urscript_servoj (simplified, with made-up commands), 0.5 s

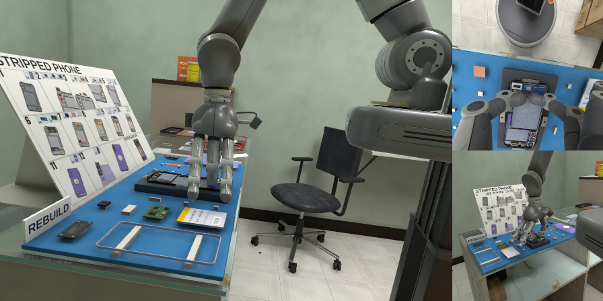R joints -10 31 16 126 -23 31 -81, 428 181 36, -5 1 -100, -36 93 3, 4, tips 0 -15 158, 30 123 159, 0 12 161, -30 125 157. Torso joints 907. Base. Camera 192 749 240, 34 -92 -21, -93 -37 10
servoj([-0.1815, 0.5461, 0.2871, 2.2027, -0.4047, 0.5463, -1.4094])
rq_move(249)
set_thumb([0.000, -0.015, 0.158])
set_index([0.030, 0.123, 0.159])
set_middle([0.000, 0.012, 0.161])
set_ring([-0.030, 0.125, 0.157])
set_torso([0.907])
set_base([0.000, 0.000, 0.0000])

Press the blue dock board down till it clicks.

servoj([-0.1827, 0.5458, 0.2856, 2.2027, -0.4017, 0.5458, -1.4031])
rq_move(255)
set_thumb([0.000, -0.012, 0.156])
set_index([0.030, 0.117, 0.163])
set_middle([0.000, 0.007, 0.158])
set_ring([-0.030, 0.117, 0.164])
set_base([0.000, 0.000, -0.0002])
